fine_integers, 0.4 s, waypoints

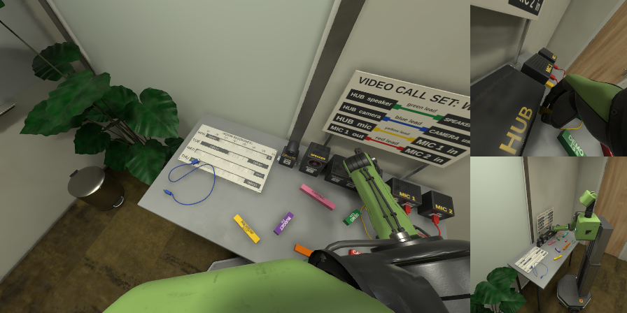R 323 -556 39, -1 -11 -99, -57 -82 9, 11, tips 15 33 124, 24 59 125, 7 59 124, -10 43 55. Base. Head -9 57. Camera 119 -11 760, 53 -8 -84, -15 -99 0
32293,-55599,3931,28966,-9030,402,1130,1496,3267,12420,2358,5880,12522,703,5912,12443,-995,4310,5534,0,0,0,-1496,9998

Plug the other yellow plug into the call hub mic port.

32514,-55762,3770,28949,-9023,427,0,1903,5752,11421,2141,4647,12055,580,4748,11877,-993,4313,5527,1,0,-2,-1475,10000
